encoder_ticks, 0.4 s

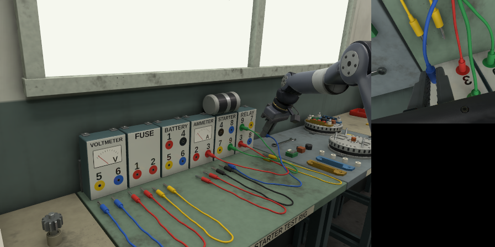R joints 21 48 52 15 59 -37, 689 -191 95, 41 8 -91, -19 98 0, 12. Torso joints 388. Base. Camera -78 557 423, 85 -44 -28, -45 -89 3
2288,2594,2644,2214,2722,1625,12,388,0,0,2048

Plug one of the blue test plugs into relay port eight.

2283,2641,2652,2222,2666,1612,0,388,0,0,2048
